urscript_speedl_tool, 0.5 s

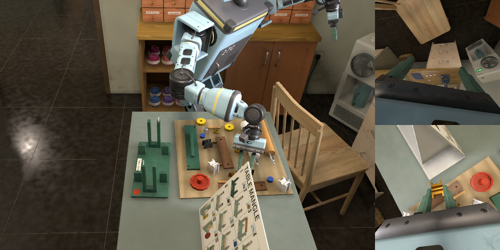R 245 983 904, -11 88 -47, -96 3 29, 27. L 775 817 1698, 33 94 -10, 31 -1 95, 110. Base. Camera 1128, 2 65 76, 100 -4 0

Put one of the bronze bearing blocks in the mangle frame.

speedl(in_tool([0.121, 0.260, -0.019, -0.66, 0.07, 0.84]), a=5) # right
rq_move(255) # right
speedl(in_tool([0.000, 0.000, 0.000, 0.00, 0.00, 0.00]), a=5) # left
rq_move(0) # left
set_base([0.000, 0.000, 0.000])
